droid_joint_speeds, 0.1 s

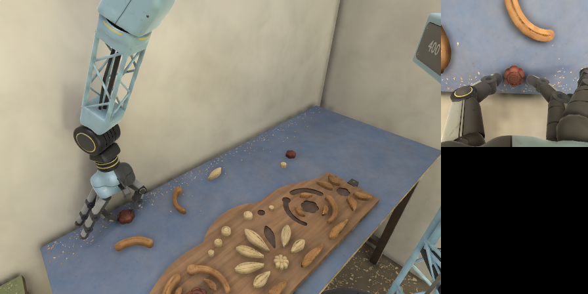R joints 3 85 -3 63 6 32 -59, 841 -64 46, 1 0 -100, 63 78 0, 50, tips 0 -37 176, 30 124 157, 0 36 178, -30 122 159. Torso joints 850. Base. Camera 404 424 661, 19 -80 -56, -98 -21 -4

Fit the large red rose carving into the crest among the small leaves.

[0.00, 0.02, 0.00, -0.02, 0.00, 0.00, 0.00, 0.62, 0.000, 0.000, 0.000, 0.000, 0.000, 0.000, 0.000, 0.000, 0.000, 0.000, 0.000, 0.000, 0.000, 0.000, 0.000, 0.00]
